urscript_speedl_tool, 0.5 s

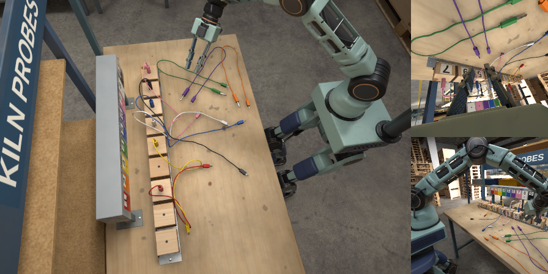R -18 878 727, -33 76 -55, 85 0 -52, 30. Base. Camera 1008, 4 91 41, 100 -4 0

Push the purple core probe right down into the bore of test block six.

speedl(in_tool([0.072, 0.001, 0.086, 0.00, 0.00, 0.00]), a=5)
rq_move(198)
set_base([0.000, 0.000, 0.000])
